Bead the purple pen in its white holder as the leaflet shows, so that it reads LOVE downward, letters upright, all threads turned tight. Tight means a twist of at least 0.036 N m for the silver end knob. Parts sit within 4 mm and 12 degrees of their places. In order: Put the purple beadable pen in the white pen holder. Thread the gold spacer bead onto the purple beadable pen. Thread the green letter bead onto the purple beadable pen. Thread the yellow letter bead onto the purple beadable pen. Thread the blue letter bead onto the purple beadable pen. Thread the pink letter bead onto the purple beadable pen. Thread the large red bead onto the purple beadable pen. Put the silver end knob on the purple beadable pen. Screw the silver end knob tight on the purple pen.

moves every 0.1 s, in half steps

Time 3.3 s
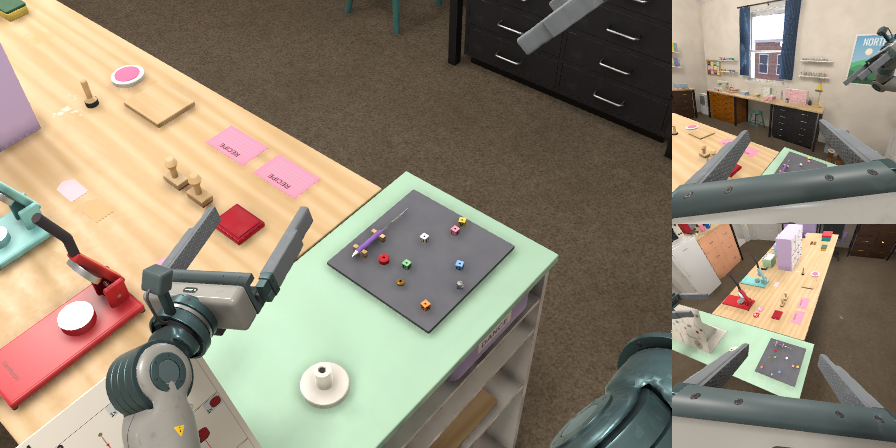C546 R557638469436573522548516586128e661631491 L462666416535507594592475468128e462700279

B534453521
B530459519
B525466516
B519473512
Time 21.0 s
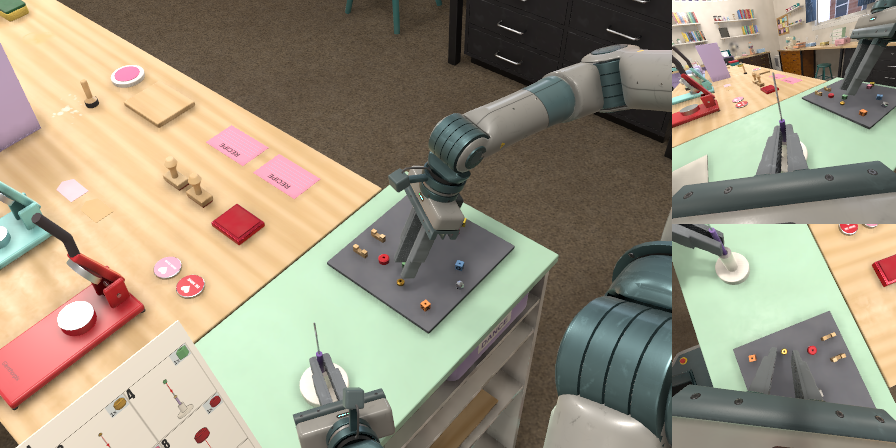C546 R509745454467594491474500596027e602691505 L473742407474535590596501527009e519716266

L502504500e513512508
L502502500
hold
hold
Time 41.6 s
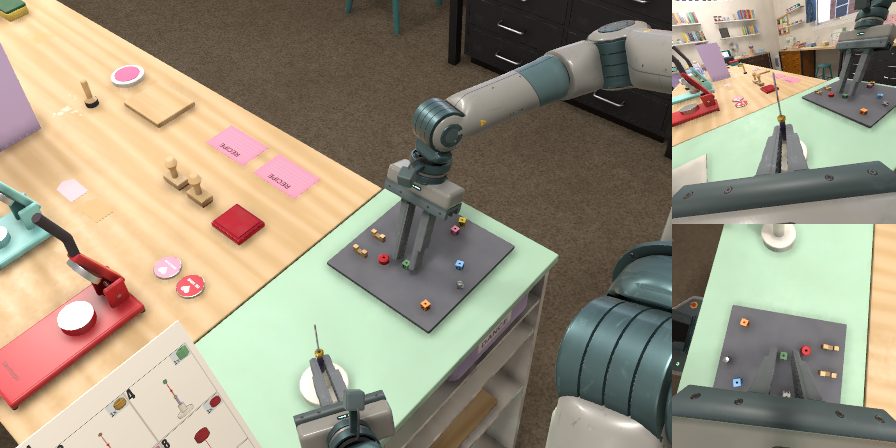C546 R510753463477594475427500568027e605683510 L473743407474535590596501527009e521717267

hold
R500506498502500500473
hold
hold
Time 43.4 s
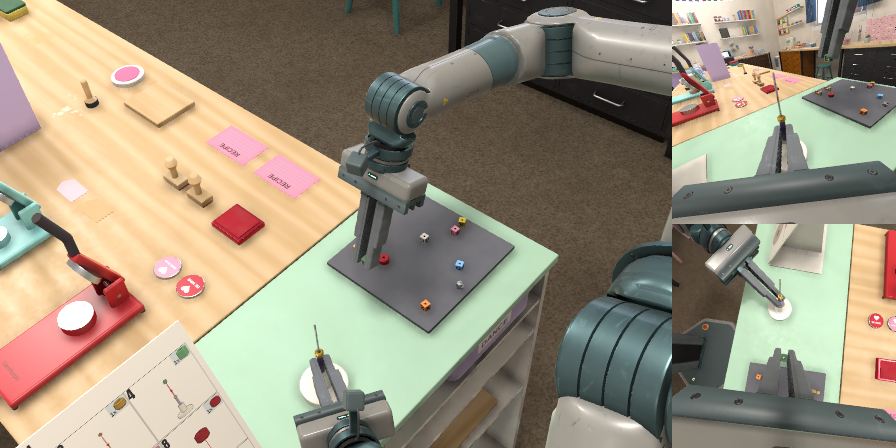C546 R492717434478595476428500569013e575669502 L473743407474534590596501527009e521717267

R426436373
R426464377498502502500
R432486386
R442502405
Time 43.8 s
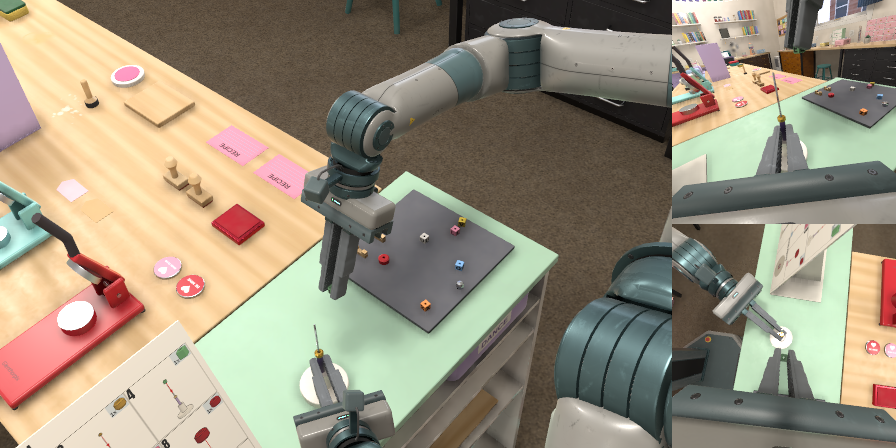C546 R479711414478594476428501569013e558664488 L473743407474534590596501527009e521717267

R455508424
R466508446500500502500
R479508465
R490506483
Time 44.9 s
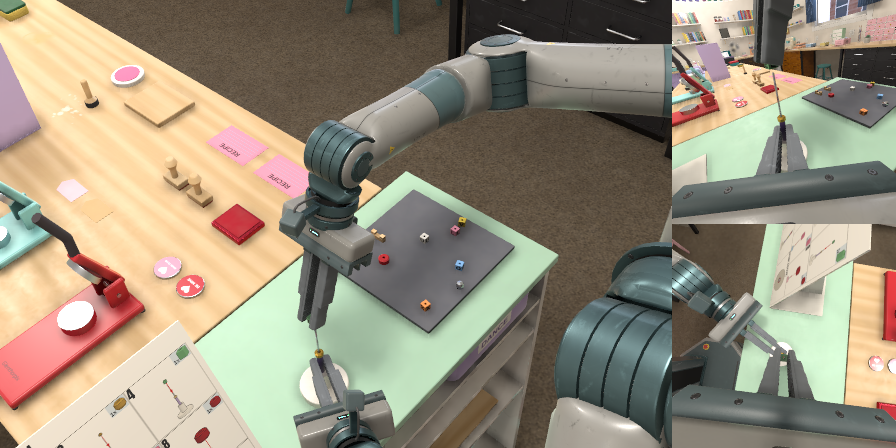C546 R473713405477594476428500569013e550664478 L473743407474534590596501527009e521717267

R502502500
R502504500
R504506499
R504506499
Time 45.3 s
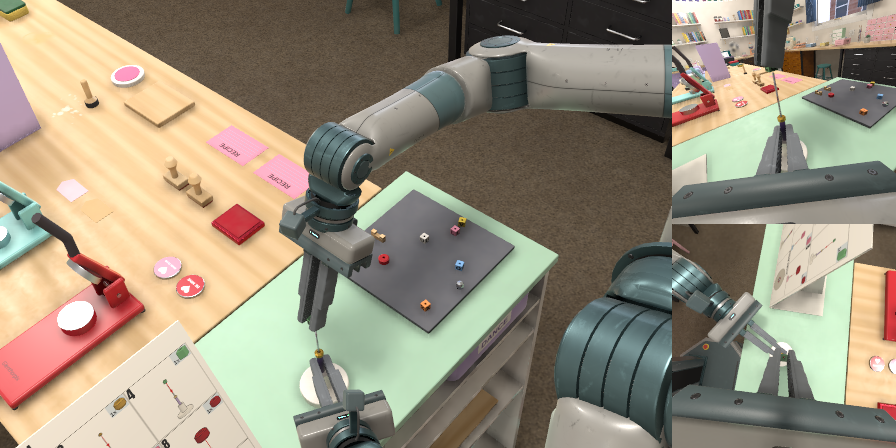C546 R473714405477594476428500569013e550665478 L473743407474534590596501527009e521717267

R504508499
R502506502
R502506502
R502506502
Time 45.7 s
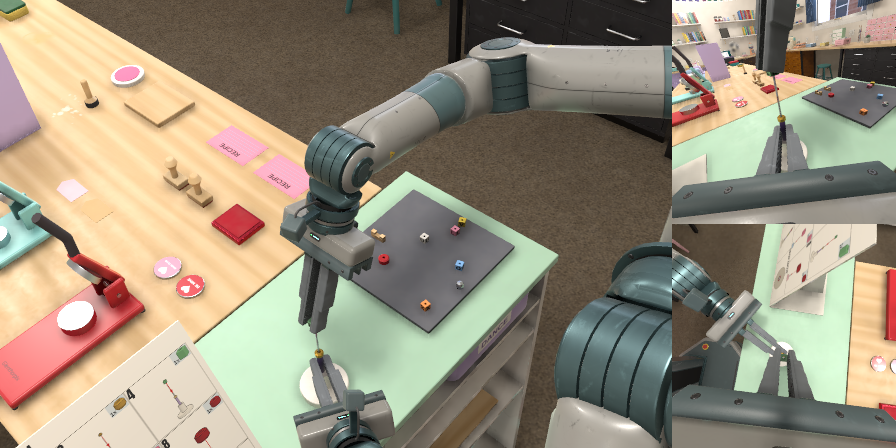C546 R473716405477594476428500569013e550666478 L473743407474534590596501527009e521717267

hold
R502502500
hold
hold
R502514500
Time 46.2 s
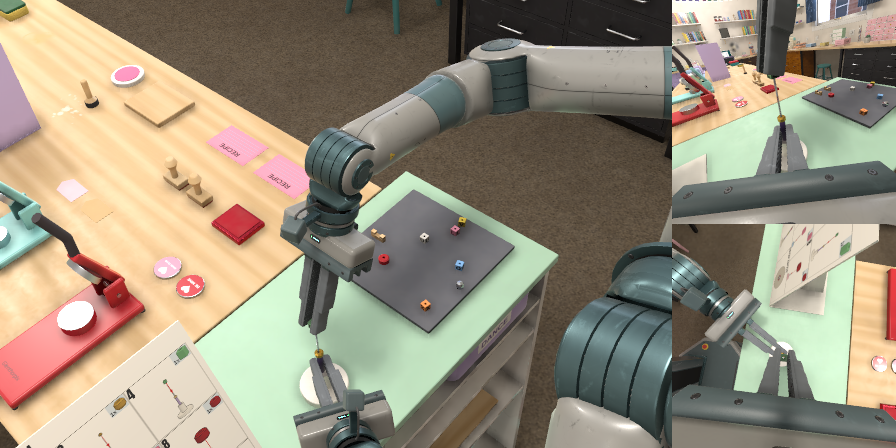C546 R473716405477594476428500569013e550666478 L473743407474534590596501527009e521717267

R502532500
R502552500
R502562500
R502564500
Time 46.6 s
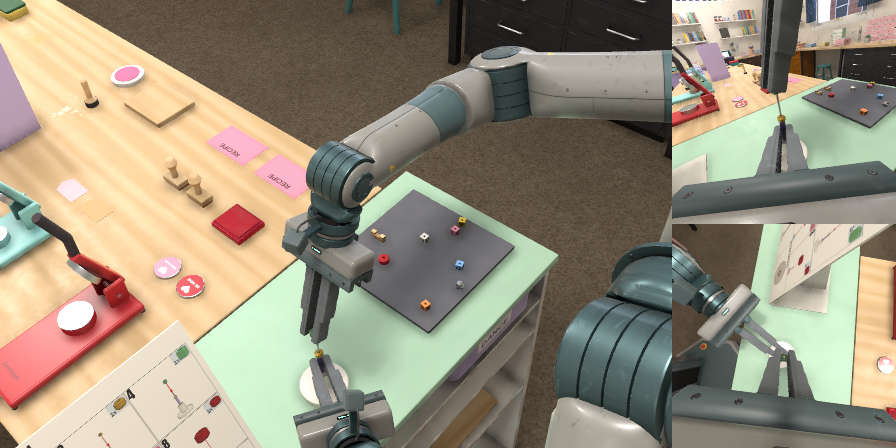C546 R473723405477594476428500569013e551670477 L473743407474534590596501527009e521717267

R502556502
R502542502
R502528502
R504516499
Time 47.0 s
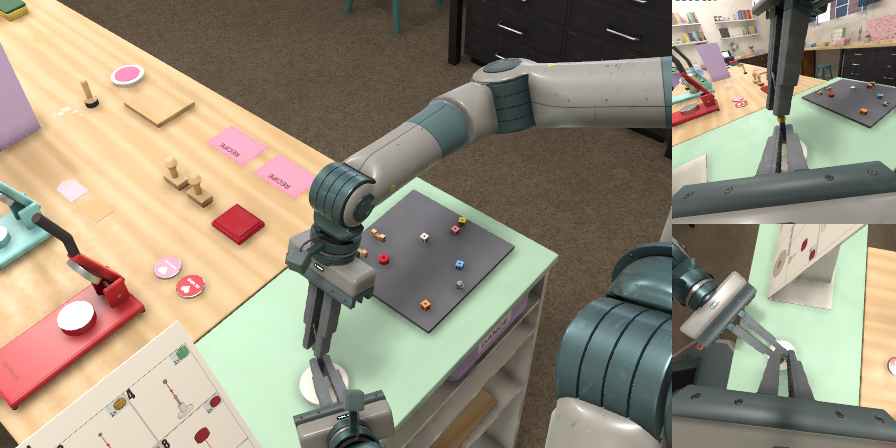C546 R473731405477594476428500569013e552674477 L473743407474534590596501527009e521717267

hold
hold
hold
R502500500500500500515
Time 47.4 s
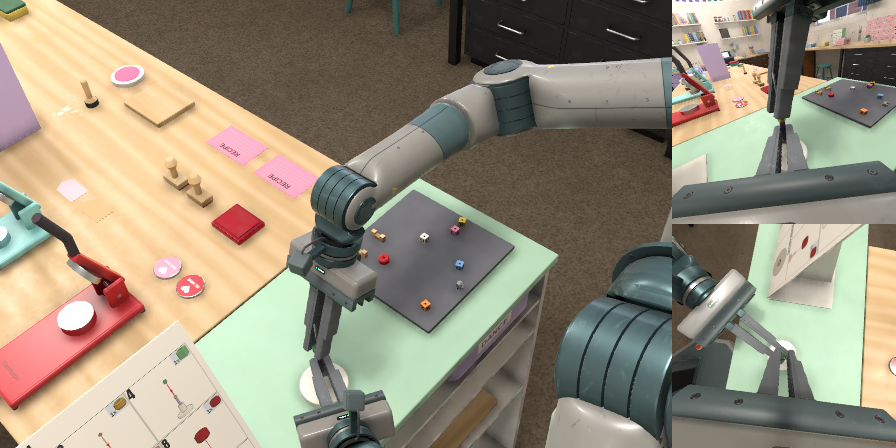C546 R473732405477594476428500569013e553675477 L473743407474534590596501527009e521717267

hold
hold
hold
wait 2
R516492516
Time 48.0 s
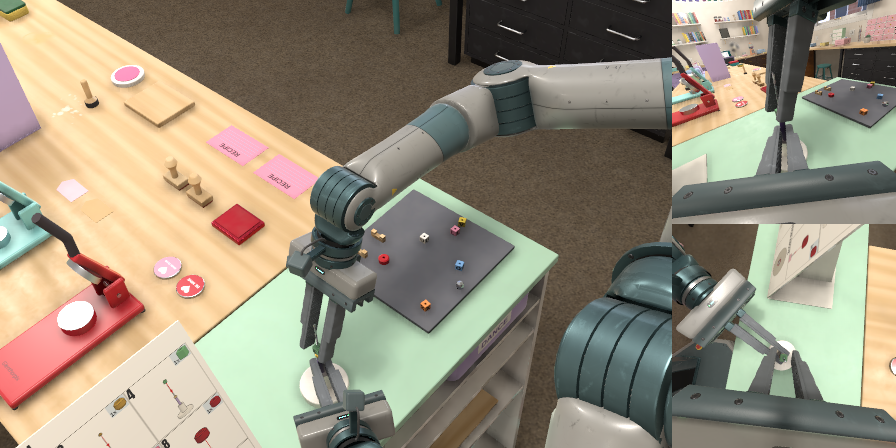C546 R473732405477594476428500569028e553675476 L473743407474534590596501527009e521717267

R533488534
R560484564500498500500
R579486590500494500500
R595496614500488498500
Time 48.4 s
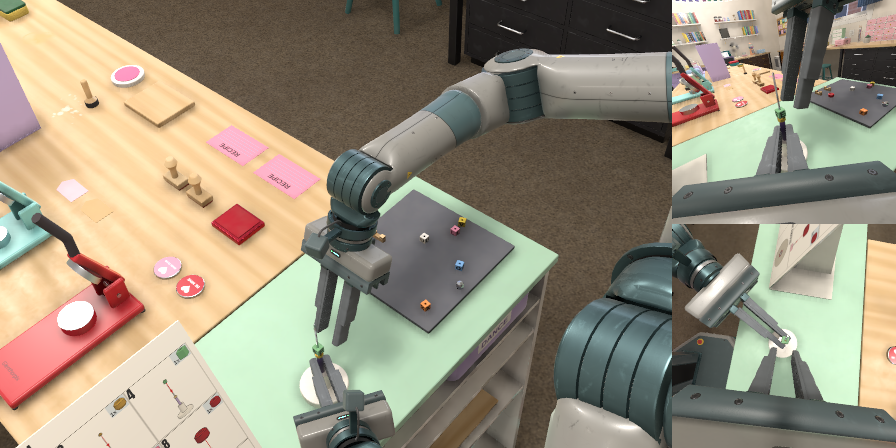C546 R480730413477594476427499569028e559674485 L473743407474534590596501527009e521717267

R603506629500482498500
R606514639500478498500
R609518640502476498500
R609520642502476498500
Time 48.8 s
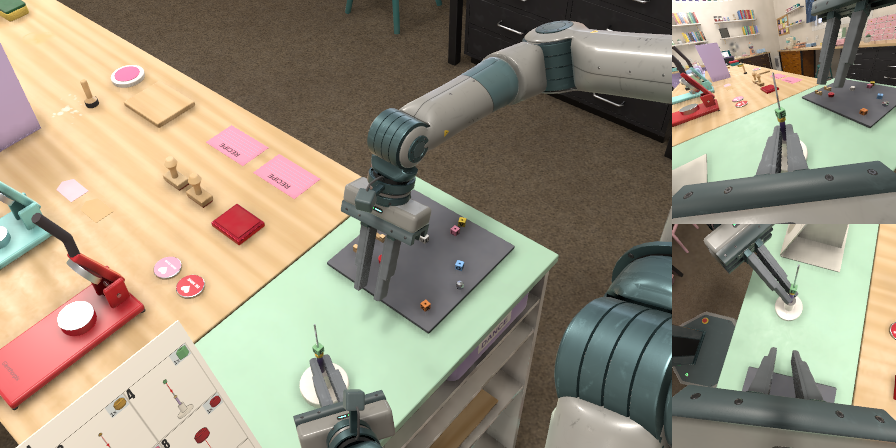C546 R496732434480594474421500561028e579674502 L473743407474535590596501527009e521717267

R609520642502476498500
R607520643500476498500
R607520643500476498500
R607524643500478498500
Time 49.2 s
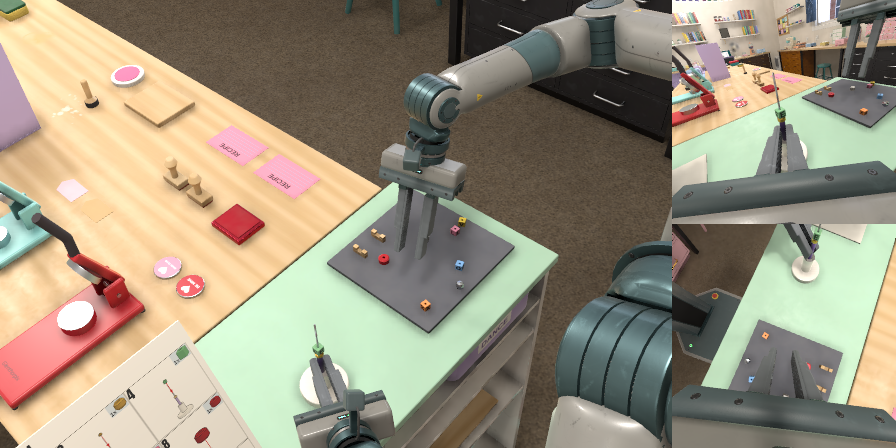C546 R514736457484595472413500549028e601672513 L473743407474535590596501527009e521717267

R606528639502480498500
R601532629502482500500
R593532614502484500500
R578530596502488500500e581488515
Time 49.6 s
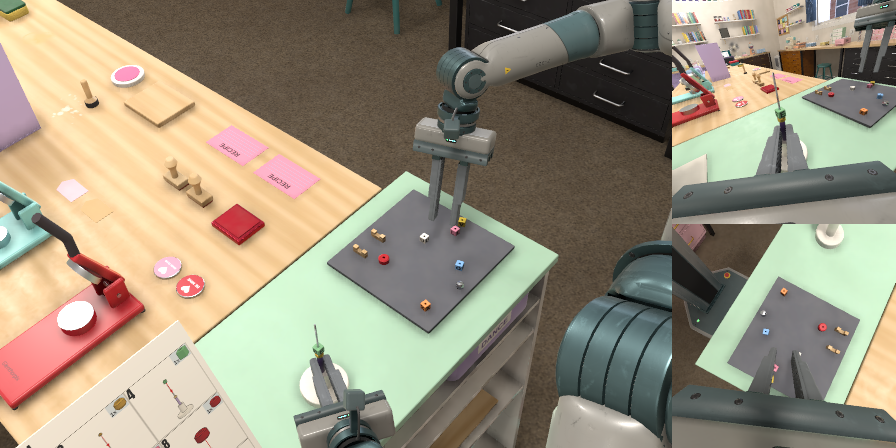C546 R530741478487595471408500540028e621671519 L473743407474535590596501527009e521717267

R561526578502492498500e560488510
R544520556502494498500
R529514536
R517508518500498500500
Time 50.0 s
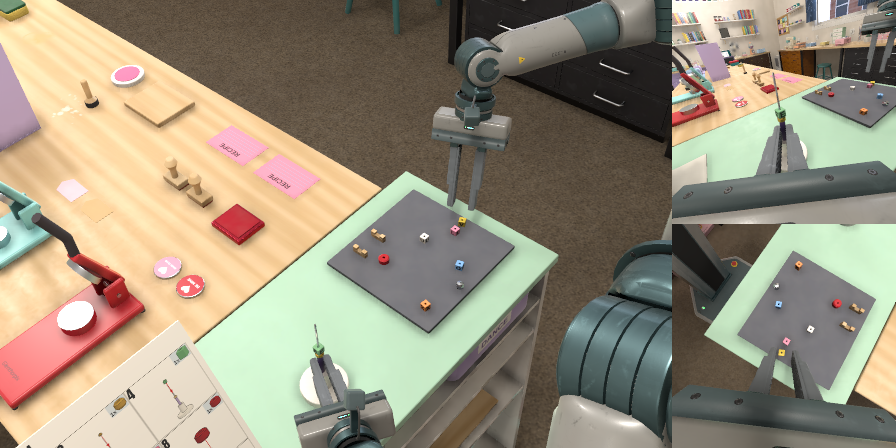C546 R538744489489595471407500536028e630669520 L473743407474535590596501527009e521717267

R509502509
R505500503
hold
hold
hold
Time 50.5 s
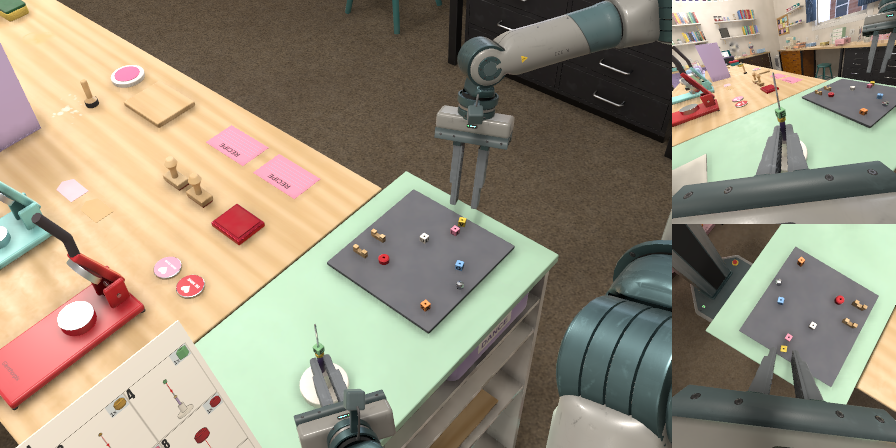C546 R540745490489595471407500536028e631669520 L473743407474535590596501527009e521717267

hold
hold
R499498496
hold
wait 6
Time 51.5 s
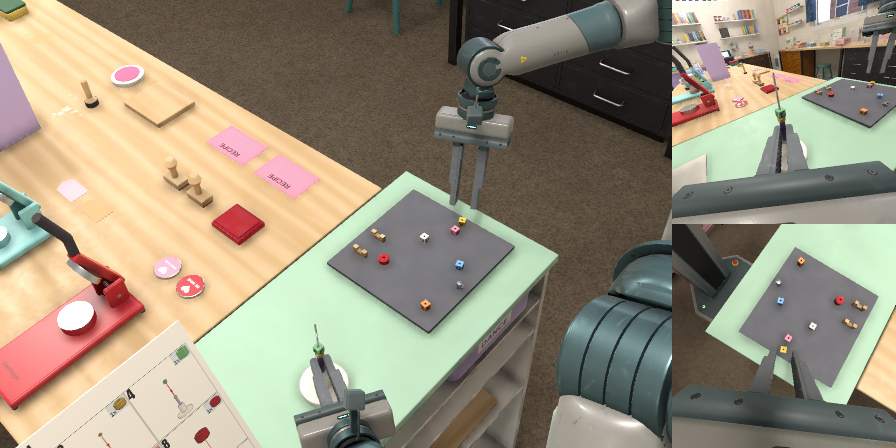C546 R539745490489595471407500536028e630669520 L473743407474535590596501527009e521717267

R499514494
R499530490
R498544486
R498544486
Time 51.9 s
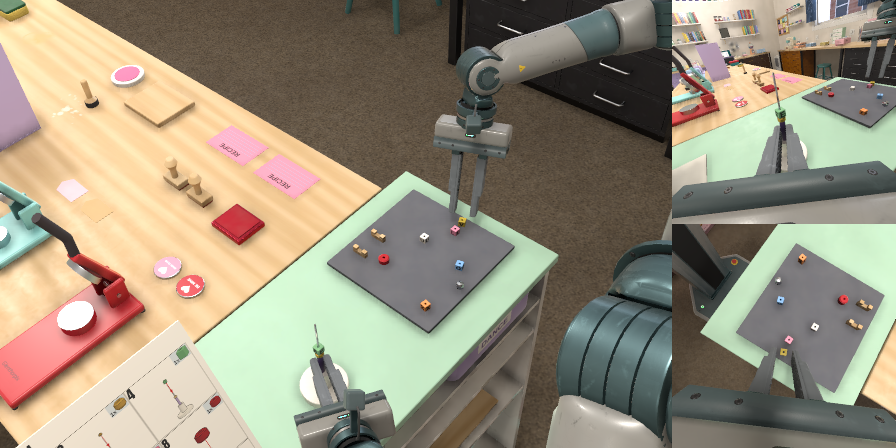C546 R539750489489595470407500536028e630671519 L473743407474535590596501527009e521717267

R496538488
R498528488
hold
R499506496500500500473
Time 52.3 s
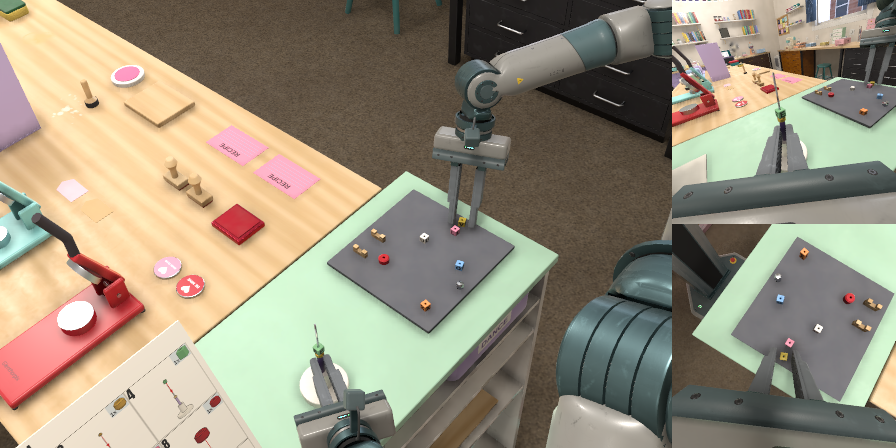C546 R538754487489595470407500536028e629674518 L473743407474535590596501527009e521717267

hold
hold
hold
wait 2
R502478498
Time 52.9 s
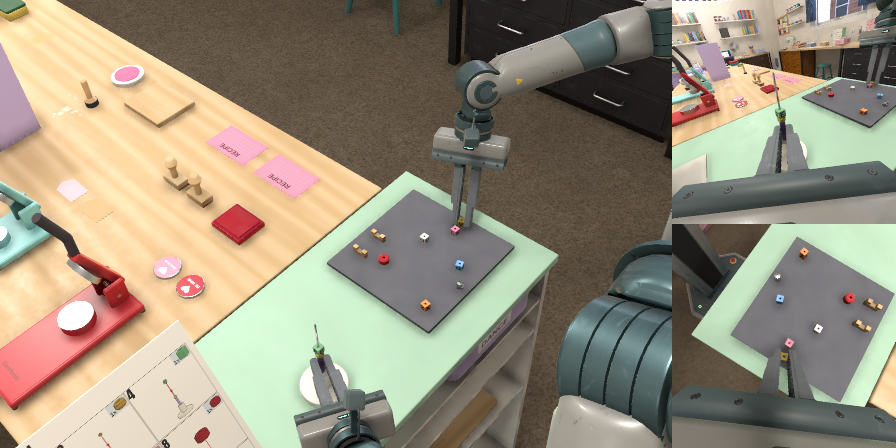C546 R538754487489595470407500536013e628674518 L473743407474535590596501527009e521717267

R497458492
R477432469500506500500
R457418441500510500500
R435412412500516500500
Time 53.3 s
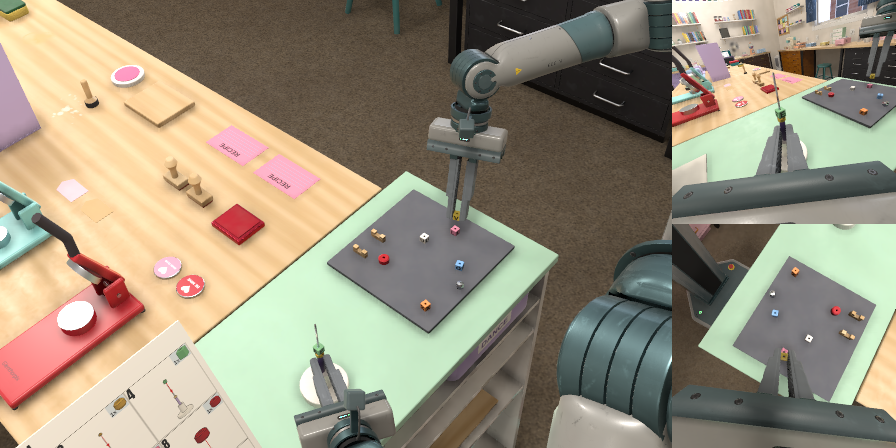C546 R534744482488595471408500539013e626672519 L473743407474535590596501527009e521717267

R423410396500518500500
R413410385500520500500e389478487
R411408381500520500500e380476480
R410410379500522500500e373470473
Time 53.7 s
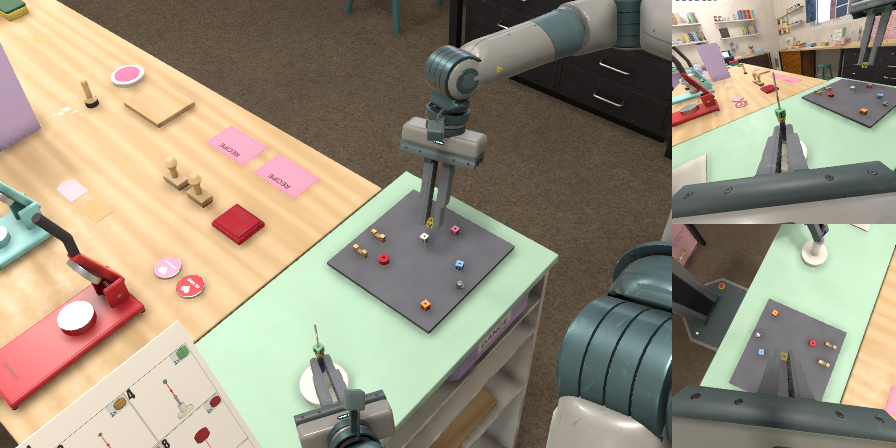C546 R520730464485595473413500549013e610668518 L473743407474535590596501527009e521717267

R410410379500522500500
R410412377498522502500
R408418378498520502500
R406430374498518502500
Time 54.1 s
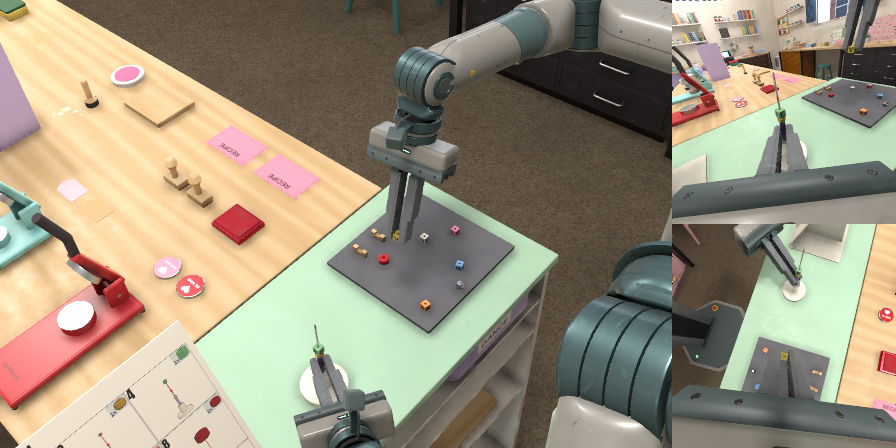C546 R505716445482595475419500559013e589663511 L473743407474534590596501527009e521717267

R403446370500518502500
R400466367500516500500
R400482367500514502500
R408496374500512502500
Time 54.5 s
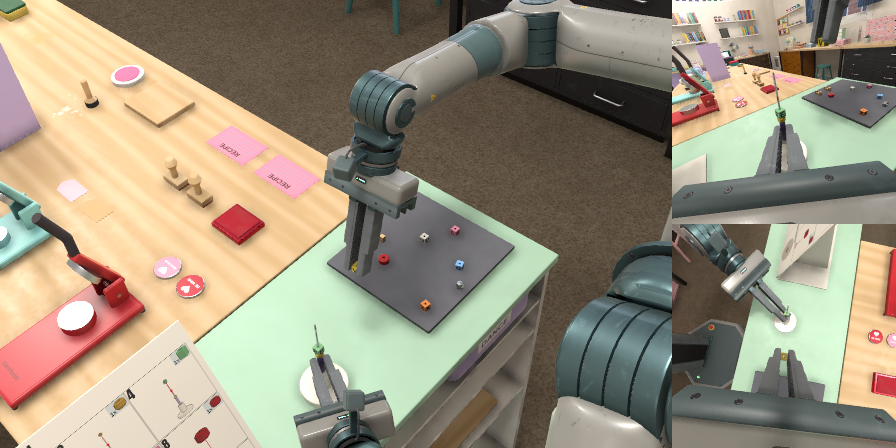C546 R488711424480595476425501566013e566660498 L473743407474534590596501527009e521717267

R415502387500510502500
R430506407
R443506425498506502500
R460508447
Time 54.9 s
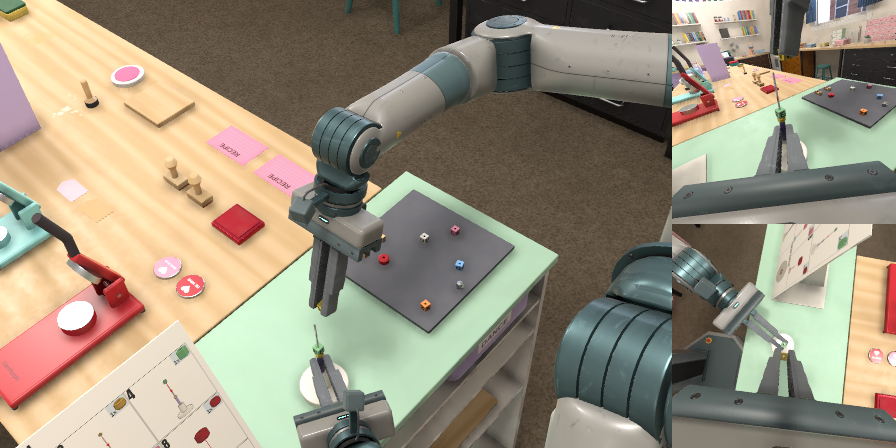C546 R476712408479595477428501569013e552660483 L473743407474534590596501527009e521717267

R473510465
hold
R495504493500500502500
hold
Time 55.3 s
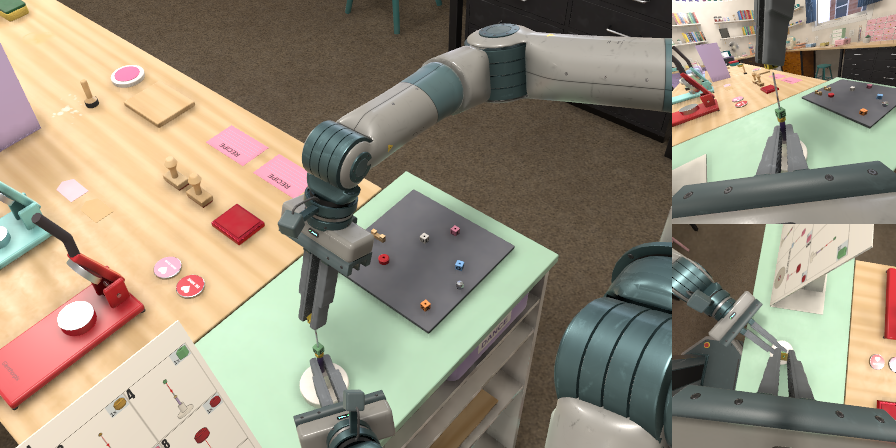C546 R473714405478595477428500570013e549660479 L473743407474534590596501527009e521717267

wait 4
R504496501
hold
hold
hold
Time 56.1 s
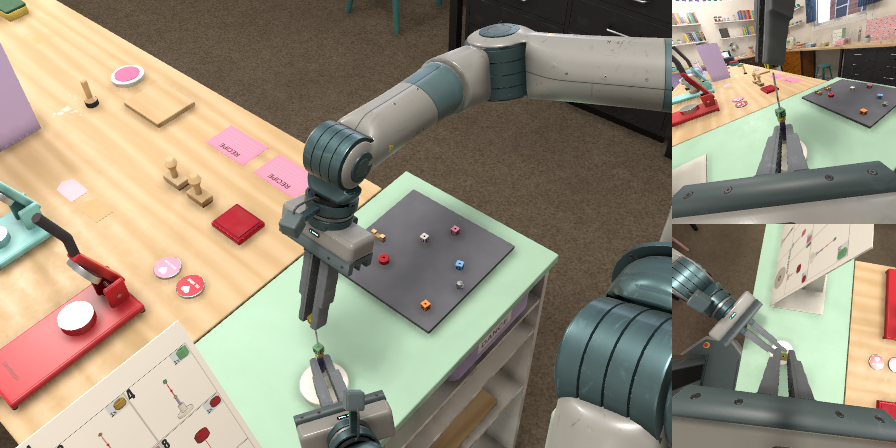C546 R473713405478595477428500569013e549660479 L473743407474534590596501527009e521717267

hold
R504500501
hold
R504504501
R502506500
R502508500
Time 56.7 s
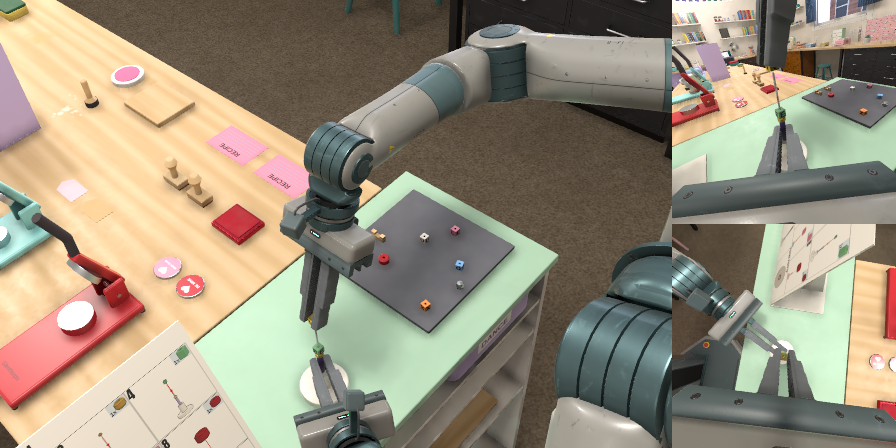C546 R473714405478595477428500569013e549661479 L473743407474534590596501527009e521717267

R502506500
R502506500
R502506500
R502506500
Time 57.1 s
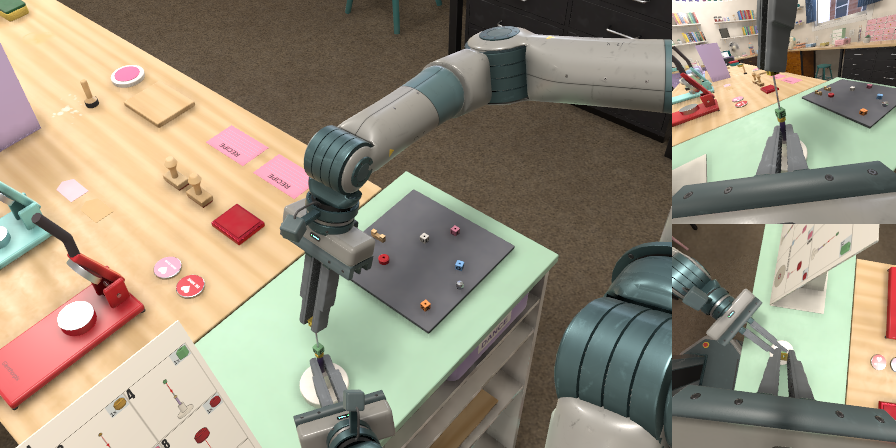C546 R473716405478595477428500569013e549661479 L473743407474534590596501527009e521717267

R502506500
hold
hold
hold
hold
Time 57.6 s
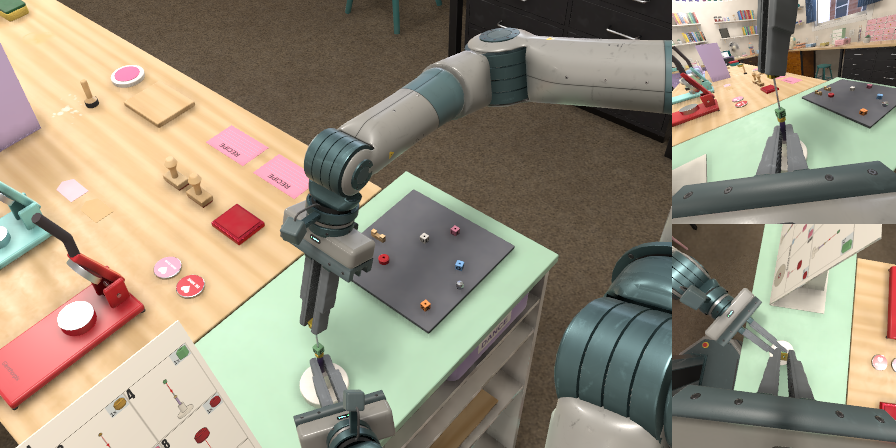C546 R473716405478595477428500569013e550662479 L473743407474534590596501527009e521717267

R504518501
R504538501
R502558502
R502562500
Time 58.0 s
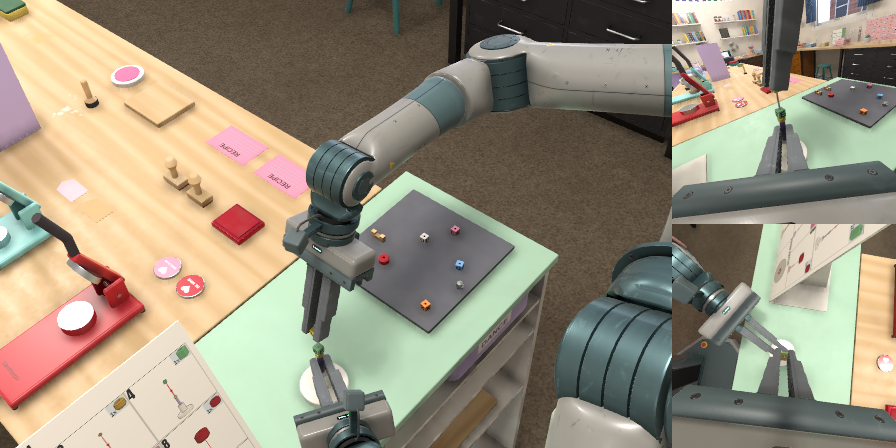C546 R473723405478595477428500569013e550665479 L473743407474534590596501527009e521717267

R502552500
R502538500
hold
hold
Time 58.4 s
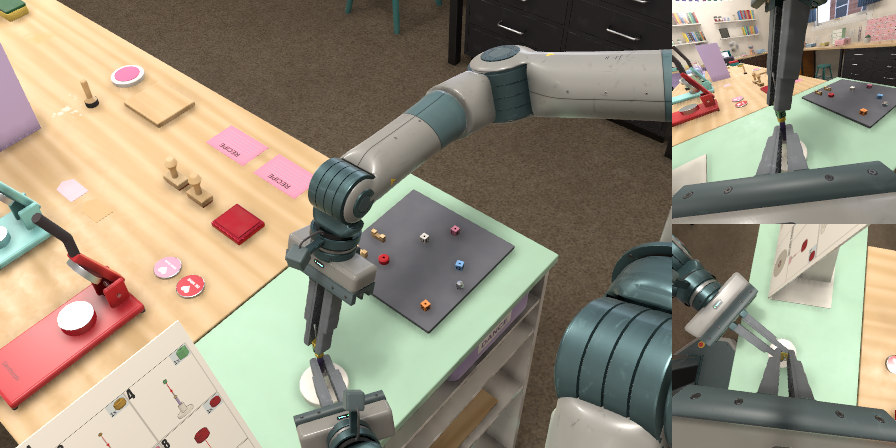C546 R473729405478595477428500569013e551669478 L473743407474534590596501527009e521717267

R502502500
hold
hold
R502500500500500500515
hold
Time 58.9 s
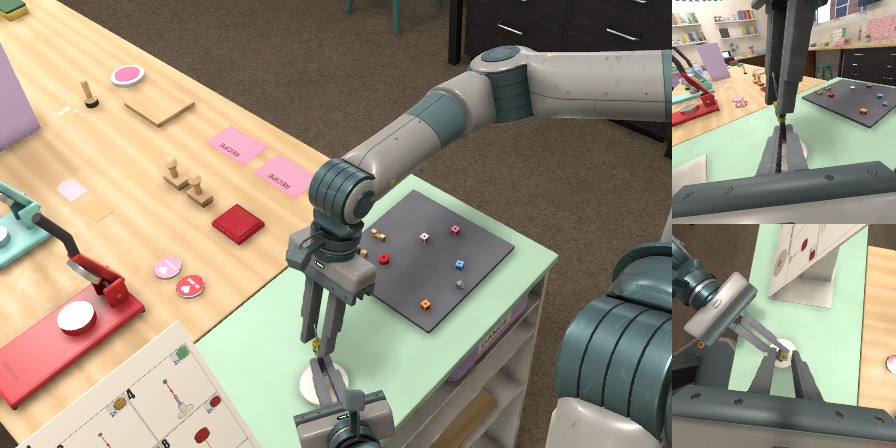C546 R473729405478595477428500569028e551669478 L473743407474534590596501527009e521717267

hold
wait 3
R516492516
R533488532500502500500
R559486558500510500500
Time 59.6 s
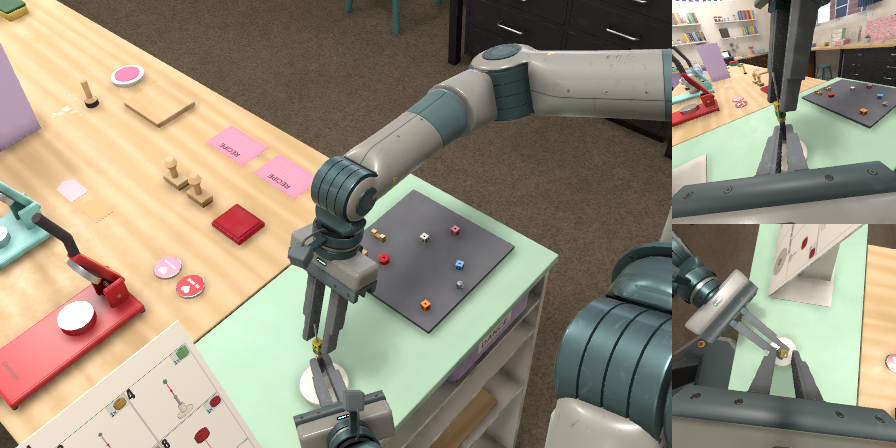C546 R475729407478595477428500570028e553669480 L473743407474534590596501527009e521717267

R579488576500522500500
R597500587500542498500
R608512590500560498500
R612520591500574498500
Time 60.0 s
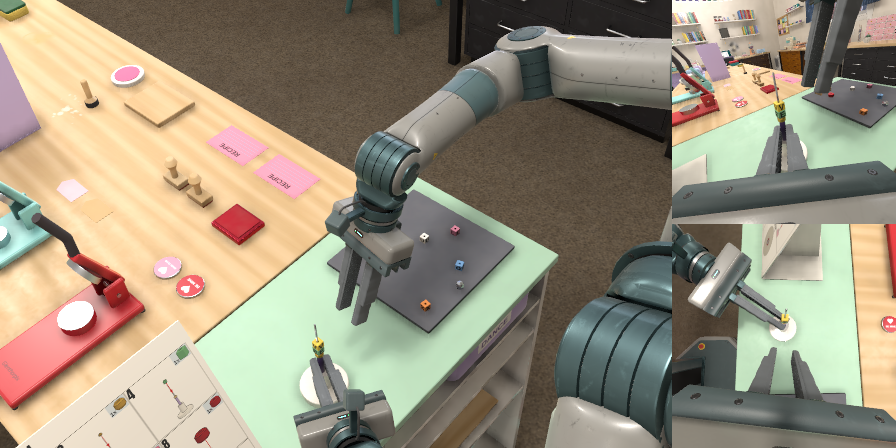C546 R489728420474595482443500582028e565671493 L473743407474535590596501527009e521717267

R614524593502580498500
R616526593500582498500
R616528595500582498500
R621534598500582498500
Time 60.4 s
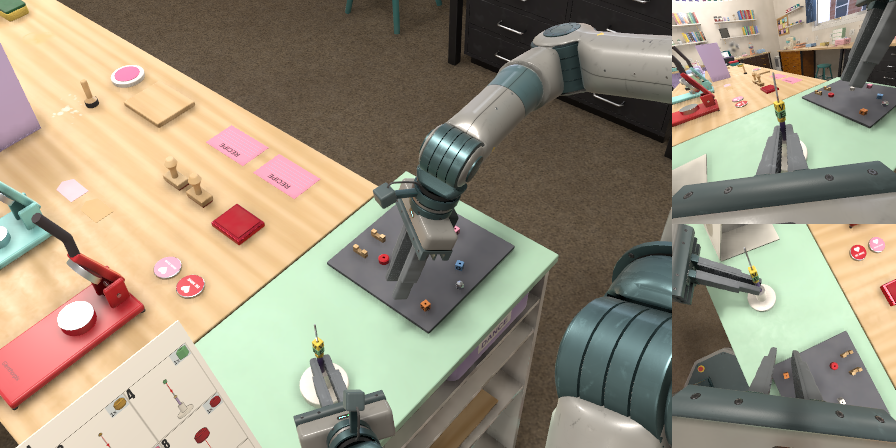C546 R507732435469595494484501599028e582678503 L473743407474534590596501527009e521717267

R621538602502582498500
R617544599502574498500e614536535
R606544594502564498500
R588542581502548498500
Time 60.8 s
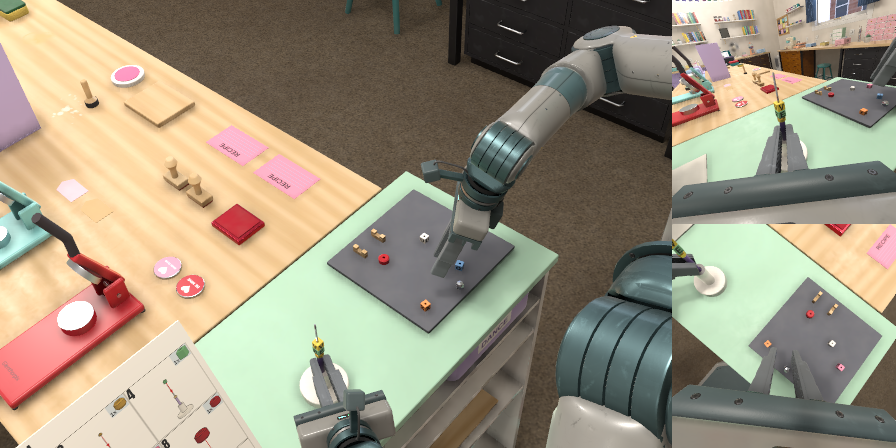C546 R525739450470595508526501597028e601684508 L473743407474535590596501527009e521717267

R570538565502536498500
R549528546500524498500
R533520532500516498500
R519510518
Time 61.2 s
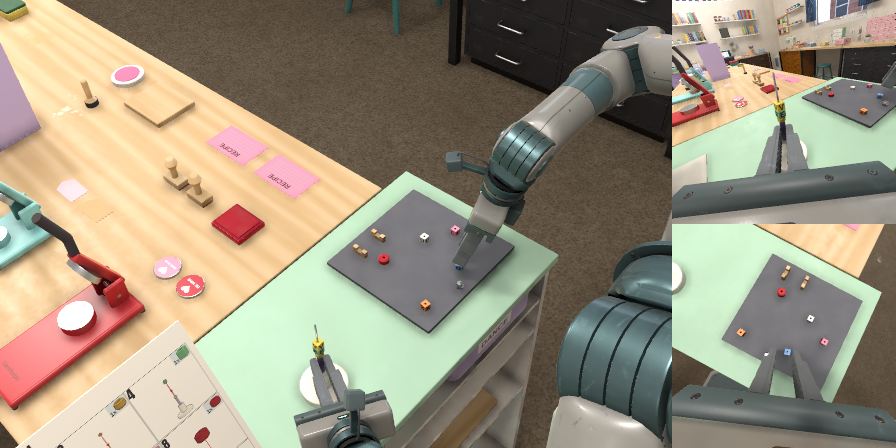C546 R535744459473595512542500591028e613687510 L473743407474535590596501527009e521717267

hold
hold
hold
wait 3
R496514503
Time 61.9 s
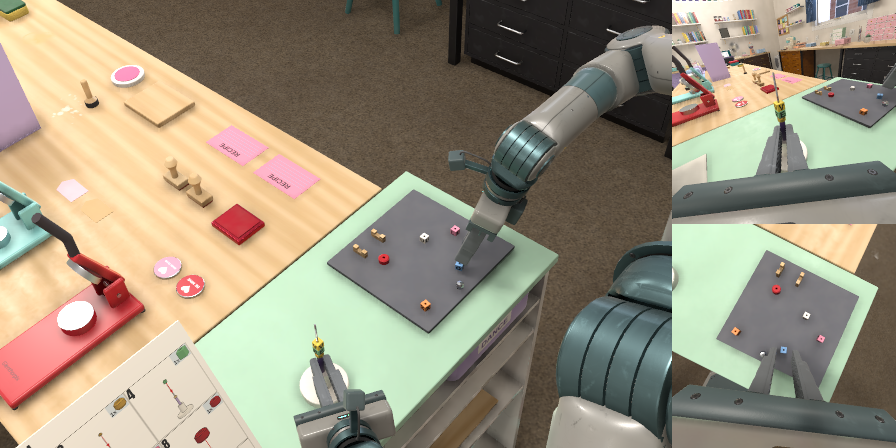C546 R536745460473596513543500590028e614687511 L473743407474535590596501527009e521717267

R493530505
R489544508
R489546506
R491538505
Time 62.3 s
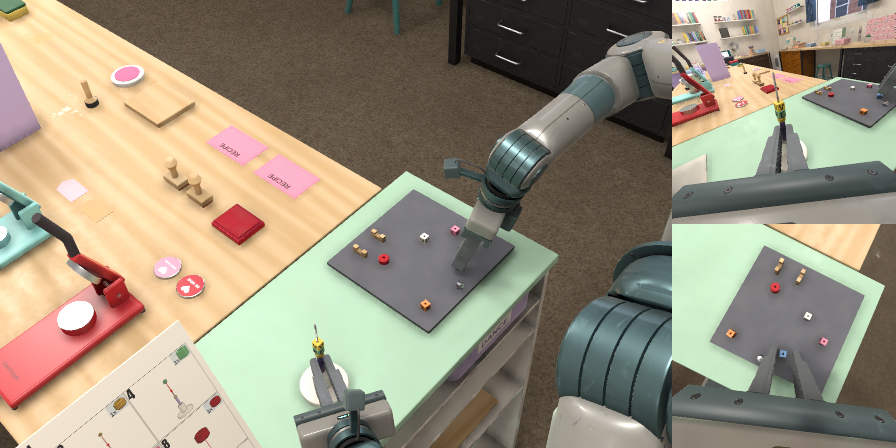C546 R534751462474596513544500590028e615689509 L473743407474535590596501527009e521717267

R494528503
hold
R500506500500500502473
hold
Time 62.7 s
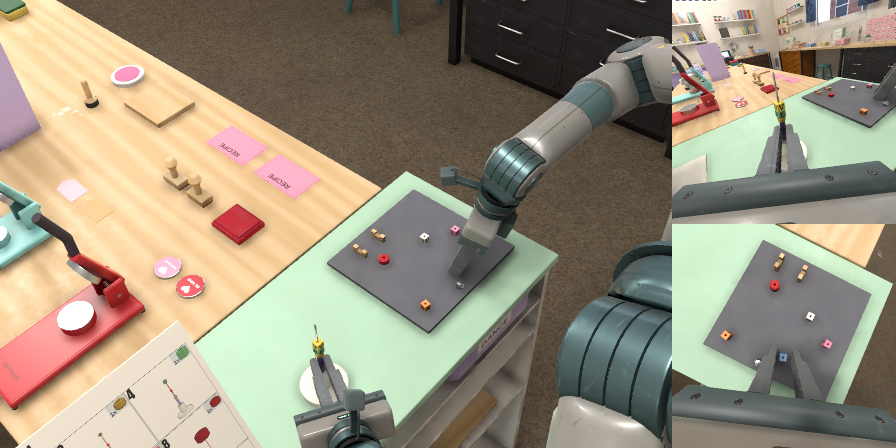C546 R533754462473596513543500590024e615691509 L473743407474535590596501527009e521717267

hold
hold
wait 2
R500480498
R495460495500496500500e481478509
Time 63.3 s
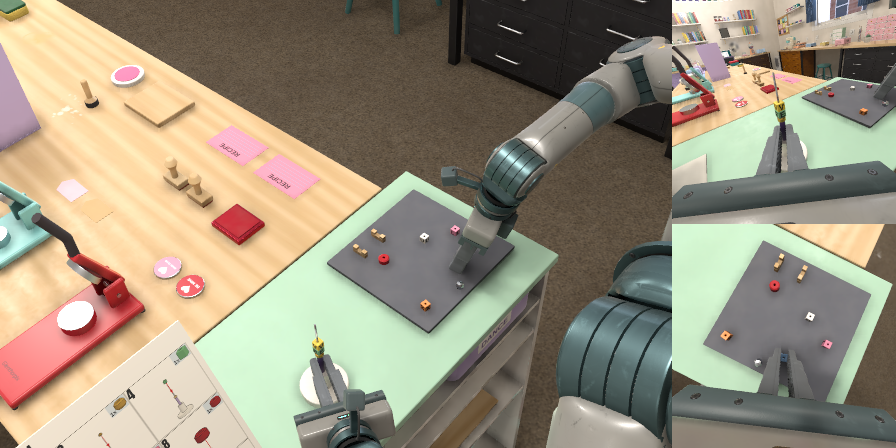C546 R533754462473595513543500590013e616691509 L473743407474535590596501527009e521717267

R477434479500484500500e457464510
R458418457500466500500e433450509
R435406436500448500500
R418400421500436500500
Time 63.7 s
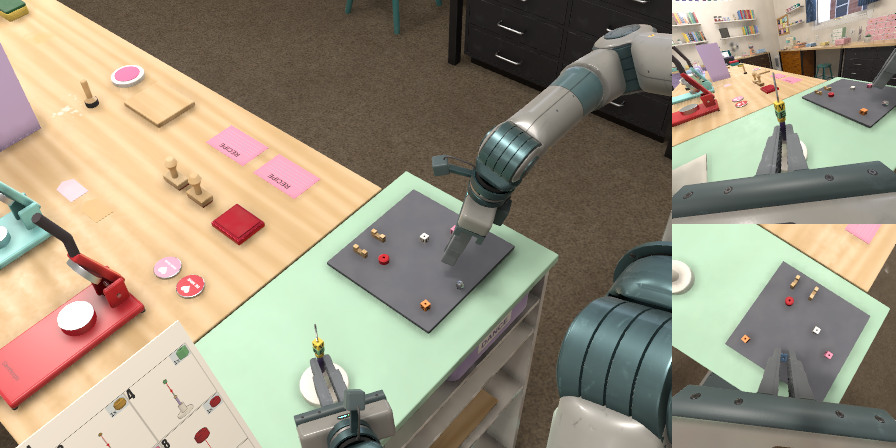C546 R527742457471595509530500595013e607684510 L473743407474535590596501527009e521717267

R409398410500428500500
R406396406500424500500
R406396404500424500500
R406398404500424500500
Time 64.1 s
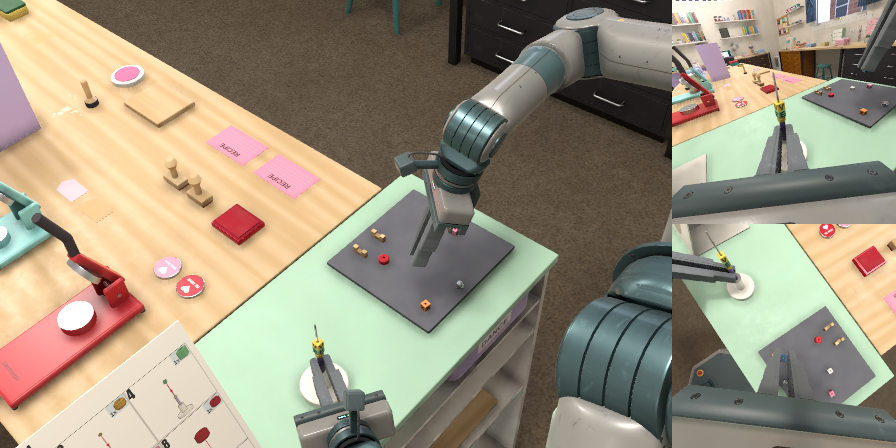C546 R512726442470595497489499599013e587673507 L473743407474534590596501527009e521717267

R403408400498426500500
R399420397498428500500
R394442392498436500500
R392464392500444502500
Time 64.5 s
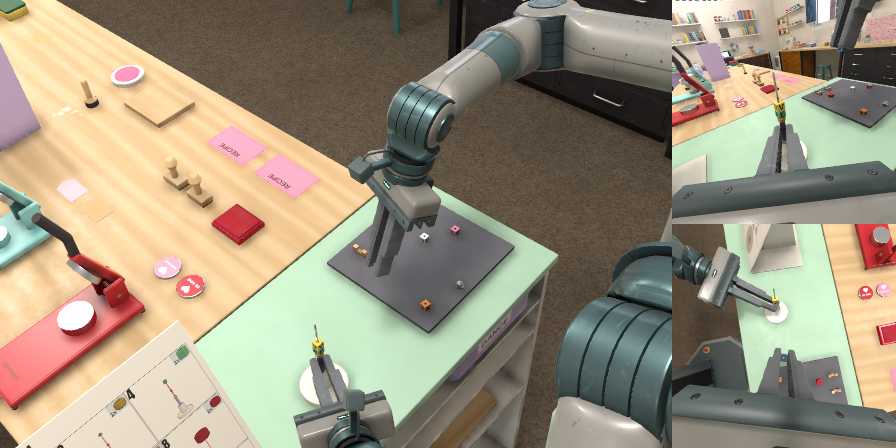C546 R495713426475596486451500587013e568662498 L473743407474534590596501527009e521717267

R397484397498454502500
R408498408498464502500
R425504426498474502500
R441508440501480504500
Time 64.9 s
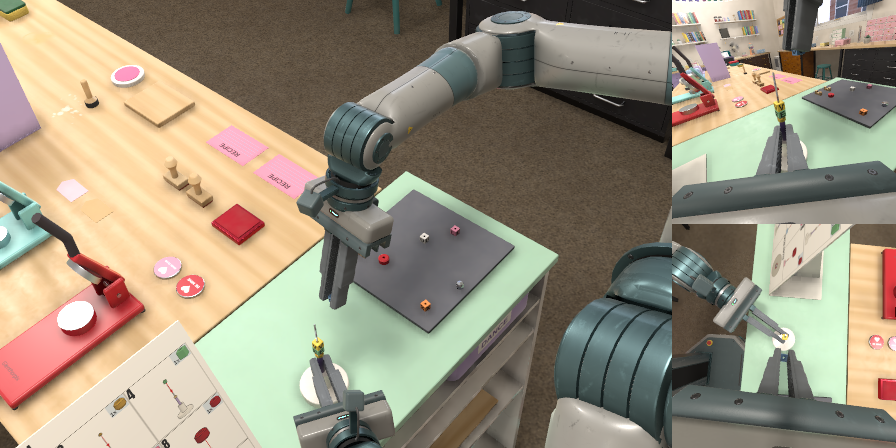C546 R479712411479596479432501573013e553659484 L473743407474534590596501527009e521717267

R458510459
R474510473500494502500
R486506486
hold
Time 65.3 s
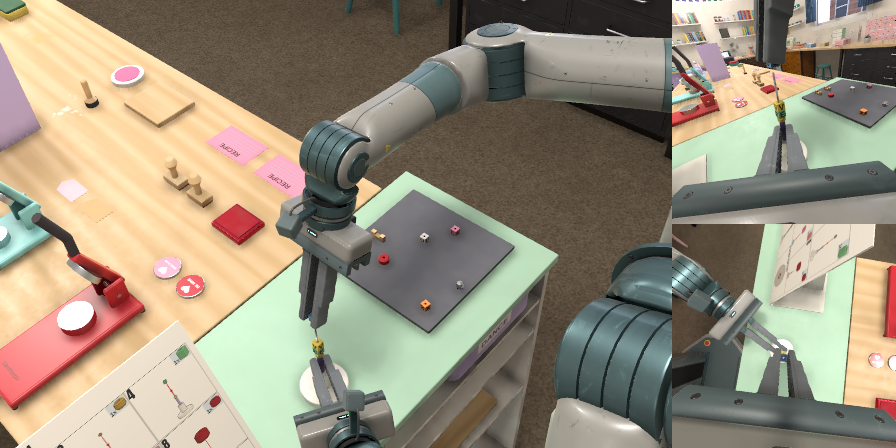C546 R473713405480596479428500570013e548660478 L473743407474534590596501527009e521717267

R500500498
hold
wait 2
R504500501
R504502501
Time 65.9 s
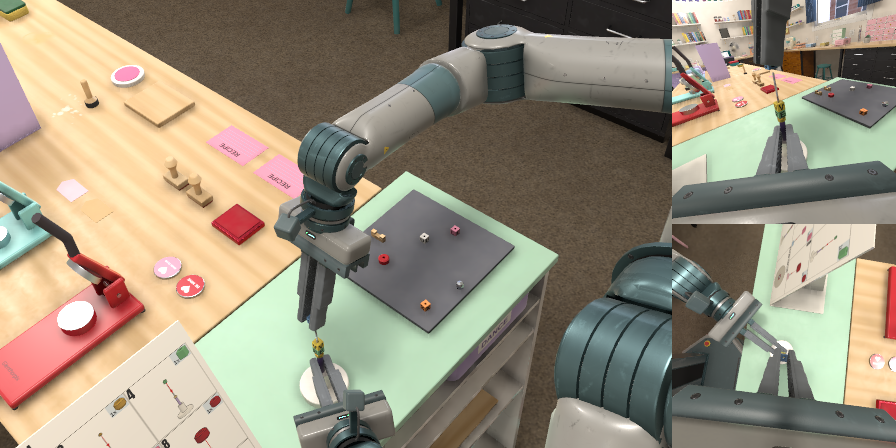C546 R473714405479595478428500570013e548660478 L473743407474534590596501527009e521717267

R504504501
R504506501
R504506499
R504508499
